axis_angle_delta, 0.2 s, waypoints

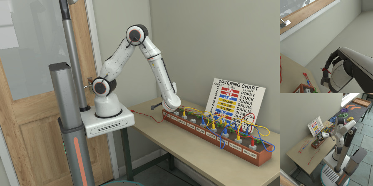R 471 13 1005, 44 66 -62, 14 63 77, 0, tips 26 51 155, 29 78 157, 9 64 89, -15 61 79, -32 60 72. Base. Camera -261 -1296 1558, 36 87 -33, 90 -41 -10

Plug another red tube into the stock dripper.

position: 1.1 -5.7 0.0; rotation: -0.77 -0.58 0.26 16.6; thumb: 0.5 1.9 -1.1; index: 0.0 -1.7 -1.0; middle: 0.0 0.0 0.0; ring: 0.1 0.1 -0.1; little: 0.1 0.0 0.0
base: 0.0 0.0 0.0
